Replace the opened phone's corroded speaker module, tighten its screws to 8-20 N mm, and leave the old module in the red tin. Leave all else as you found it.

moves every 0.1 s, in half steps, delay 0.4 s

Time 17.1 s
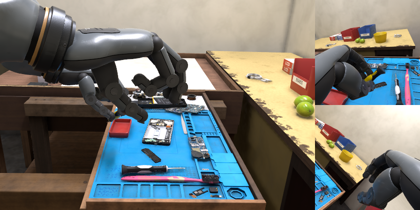C521 R502531341545587520579451536031t517523624i526571625m506571624r487540566e392496264 L482555395554580473426530440010t517463622i525437624m506438624r486457556e390474445

R490498539495494507500 L499502506490490487500
R489498547493492508500 L499502506490490487500
R485502555493492511500 L498502504490490487500
R481500563493490511500 L499504506488488484500
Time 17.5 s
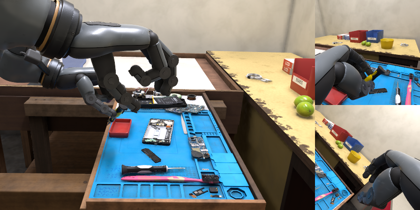C521 R499531350540590519580456541031t517523624i526571625m506571624r487540566e397486268 L482555396564572472434531431010t517463622i525437624m506438624r486457556e390476446

R478500579491488515500 L499504508484484482500
R475500594490486516500 L499504508481482479500
R474500602488484517500 L499506508479480476500
R474498602488484517500 L500506510480480475500
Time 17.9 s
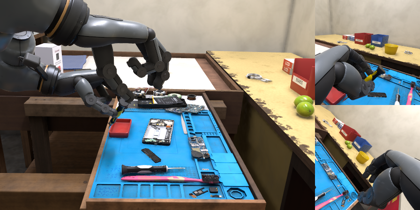C521 R496531361532593516580464547031t517523624i526571625m506571624r487540566e404495271 L482555397573562471443531424010t517463622i525437624m506438624r486457556e392480445

R473498601488484517500 L499504508481480476500t502489497i500505499m500506498
R473498595488486517500 L497504510480480478500e507530479
R476498585491488515500 L499506508479480476500e506528469
R481502569493490511500 L500506510480480475500t501488496i499507498m500507497e506526462
